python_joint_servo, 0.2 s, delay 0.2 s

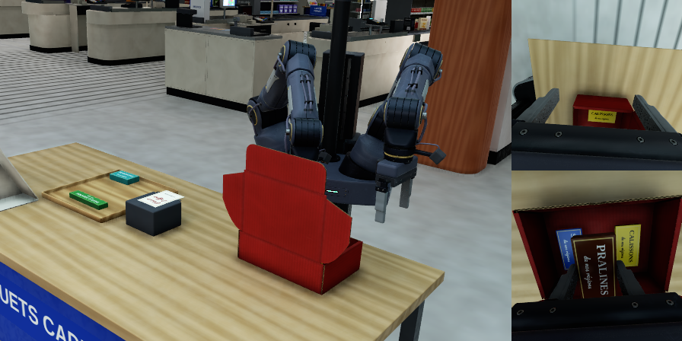R joints -43 64 -31 65 11 64 41, 549 41 129, 0 0 -100, 36 93 -1, 54. L joints -2 45 -5 58 -18 77 -109, 607 270 215, 0 3 -100, 93 -36 -1, 110. Torso joints 530. Base. Camera 1849 322 702, -90 -28 -32, -31 95 5
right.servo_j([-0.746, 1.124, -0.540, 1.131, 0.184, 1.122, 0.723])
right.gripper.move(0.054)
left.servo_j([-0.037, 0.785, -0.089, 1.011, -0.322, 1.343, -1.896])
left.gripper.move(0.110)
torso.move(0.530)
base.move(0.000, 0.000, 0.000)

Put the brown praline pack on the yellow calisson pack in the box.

right.servo_j([-0.726, 1.322, -0.509, 0.783, 0.202, 1.268, 0.829])
right.gripper.move(0.040)
left.servo_j([-0.038, 0.784, -0.089, 1.012, -0.322, 1.343, -1.895])
